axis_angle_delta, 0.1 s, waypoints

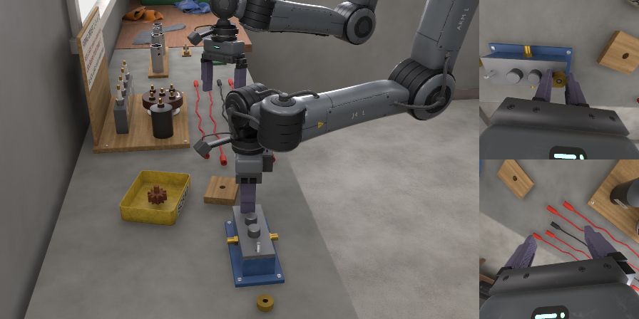R 460 -46 1030, 2 15 -99, 80 -60 -7, 94. L 391 290 925, 0 0 -100, 4 -100 0, 28. Base. Camera 385 1055 1465, 3 -87 -50, -100 -3 0

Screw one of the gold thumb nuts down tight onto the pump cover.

right position: -0.1 0.0 0.0
left position: -0.1 0.0 0.0; rotation: 0.00 0.02 -1.00 2.2; gripper: 3.5
base: 0.0 0.0 0.0
